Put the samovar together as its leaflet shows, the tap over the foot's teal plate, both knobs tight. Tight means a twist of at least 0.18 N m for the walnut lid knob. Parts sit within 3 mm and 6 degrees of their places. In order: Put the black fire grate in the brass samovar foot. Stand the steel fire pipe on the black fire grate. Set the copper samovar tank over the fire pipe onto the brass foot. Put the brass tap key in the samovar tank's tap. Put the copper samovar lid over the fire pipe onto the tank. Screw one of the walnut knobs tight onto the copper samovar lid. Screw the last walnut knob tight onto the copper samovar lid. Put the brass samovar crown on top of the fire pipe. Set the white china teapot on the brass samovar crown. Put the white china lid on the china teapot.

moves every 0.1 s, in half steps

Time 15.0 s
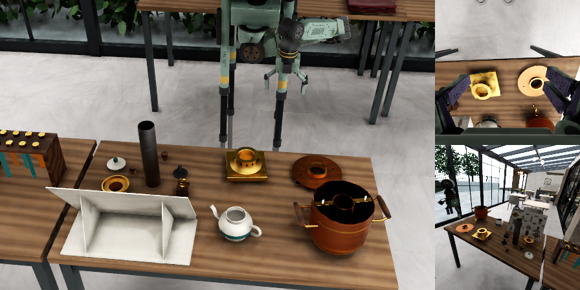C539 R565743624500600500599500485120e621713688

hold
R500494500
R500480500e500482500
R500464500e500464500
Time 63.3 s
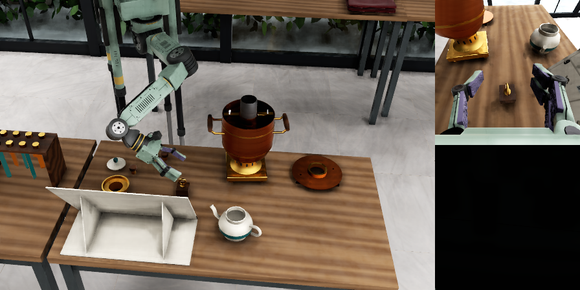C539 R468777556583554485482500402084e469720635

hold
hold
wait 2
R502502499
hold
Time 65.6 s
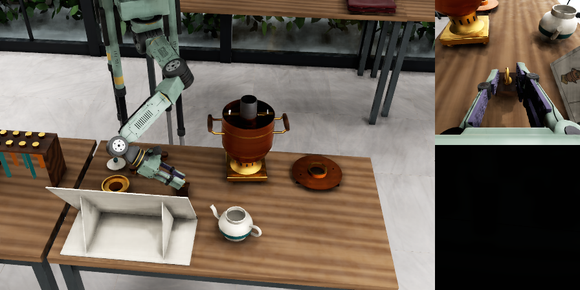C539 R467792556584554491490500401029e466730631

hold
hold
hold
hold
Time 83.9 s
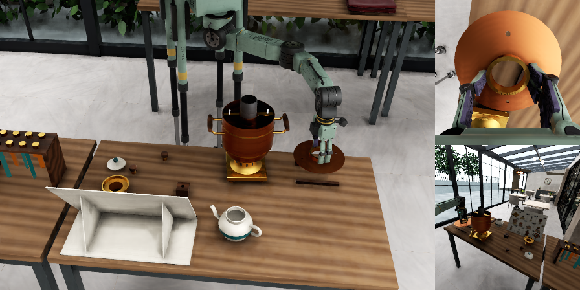C539 R595780581500600500523500403070e576730669

R491394524500504500500e506448515
R491390524501506502500e499448516
R492390526501506502500e495444511
R492386526500506500500e493440508
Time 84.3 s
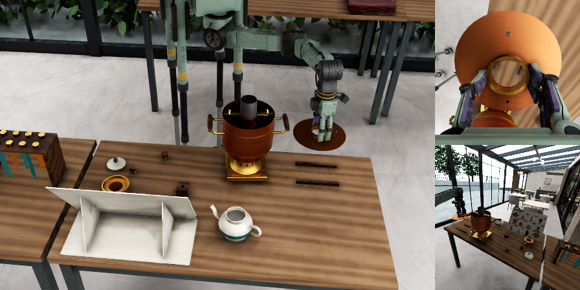C539 R593757586500600500519500402070e577718672

R491388524e488442504
R491388524500504500500e483440500
R489392523501506502500
R485396521502506499500
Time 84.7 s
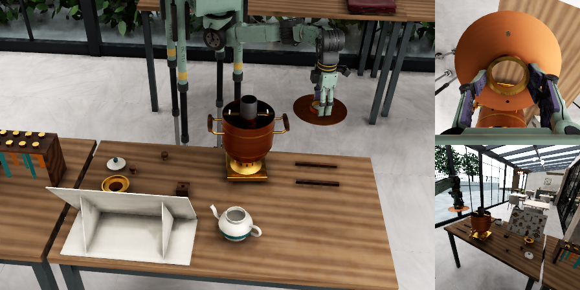C539 R592734591500600500516500401070e573706673

R476404518502506499500e470446497
R457426512500506500500e476450505
R437446502500504500500e479458505
R415470493500504500500e487474502
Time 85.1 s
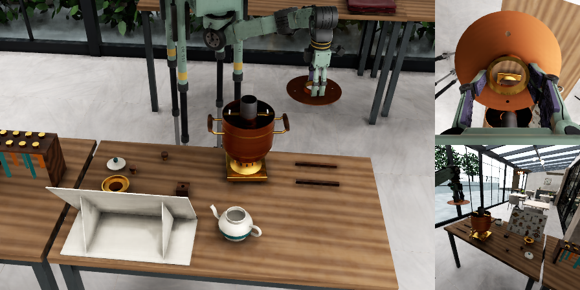C539 R583717594500600500512500401070e568696674

R398488486501506502500e489488495
R394498484501506502500e489496488
R391498483500506500500e483496483
R388498483500504500500e479496478
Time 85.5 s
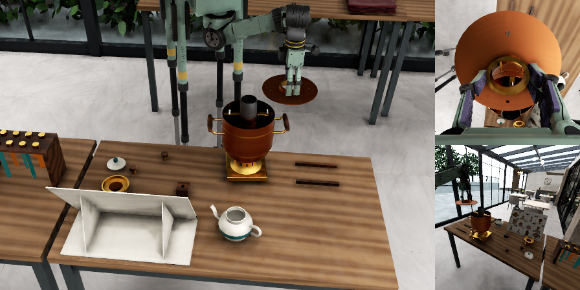C539 R564716591500600500508500400070e566694672

R385498482500504500500e473496473
R393500482500506503500e472496471
R404504484500506503500e472500471
R423508487e478502477
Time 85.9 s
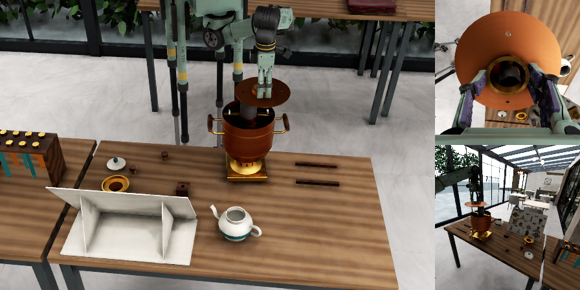C539 R538716587500600500504500400070e560693666

R440512489500502500500e484504482
R466512495
R483510497
R497506500
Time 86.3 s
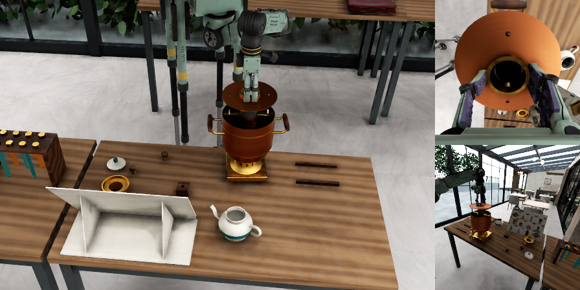C539 R529719586501600500503500400070e558694663

hold
R500498500
hold
hold
R500500500
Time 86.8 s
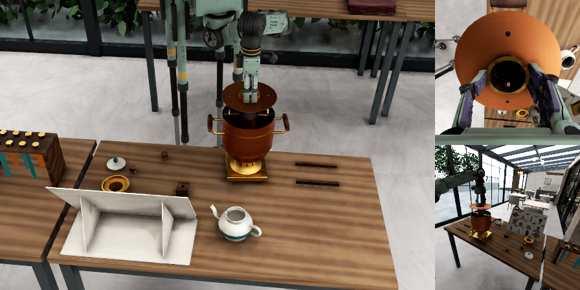C539 R529719586500600500503500400070e558694663

R500502500500502500500
R500508500
R500512500
R500514500
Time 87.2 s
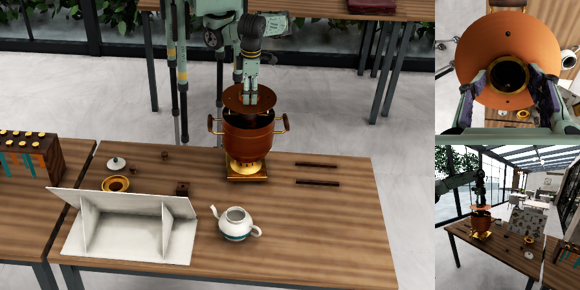C539 R529721586500600500502500400070e558695663

R500518500
R500524500
R500528500
R500530500e510510503
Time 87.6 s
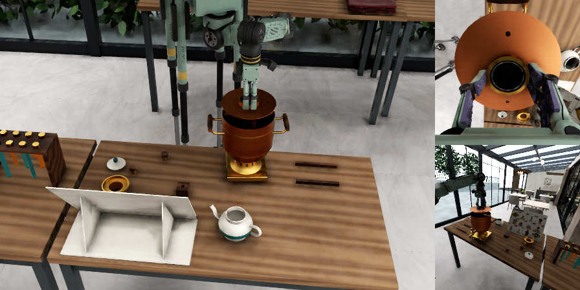C539 R529727586500600500502500400070e560698664

R500530500e511510505
R501524502e507508500
R501516502e506506501
R500506500
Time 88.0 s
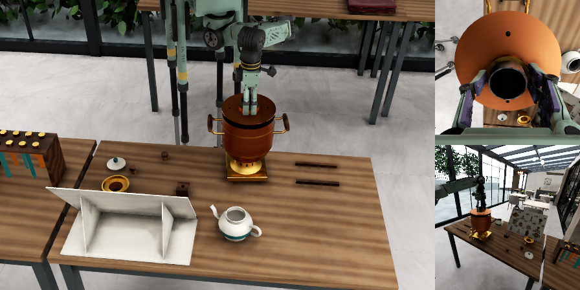C539 R529732586500600500502500400070e562700664

hold
hold
R501500502
hold
R501504502502500499500
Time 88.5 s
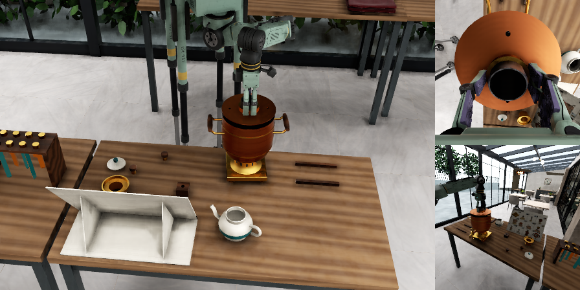C539 R529732586500600500502500400070e563700664

R498508501503502500500
R498512501
R500512500500500500500
R501512502
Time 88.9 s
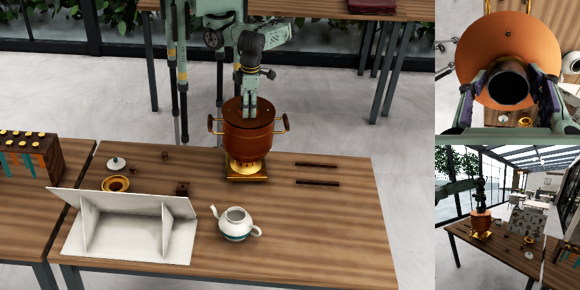C539 R529735586500600501502501400070e563702664

R500512500
R500510500
R500506500
hold
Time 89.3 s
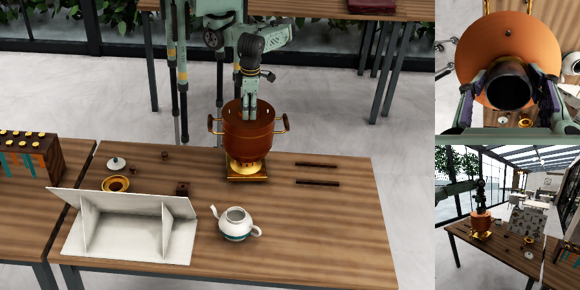C539 R529737586500600501502501400070e564703664

hold
R500502500500500500516
hold
hold
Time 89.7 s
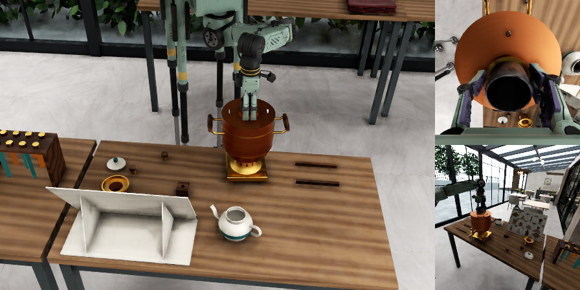C539 R529737586500600501502501400078e564703664

R500500500
hold
hold
R500498500
R500492500
